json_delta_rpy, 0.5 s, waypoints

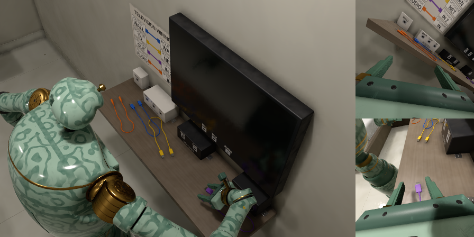R 433 -235 876, -17 77 -61, 98 22 0, 54. L 215 419 798, 99 -10 -7, -6 -92 38, 110. Base. Camera -87 -771 2169, 39 53 -75, 80 -60 -1

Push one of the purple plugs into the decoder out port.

{"right": {"position": {"x": 1.0, "y": 2.1, "z": -15.5}, "rotation": {"roll": -0.2, "pitch": -0.1, "yaw": -0.2}}, "left": {"position": {"x": -0.2, "y": 0.0, "z": -0.2}}, "base": {"forward": -0.1, "left": 0.2, "turn_left": 0.0}}
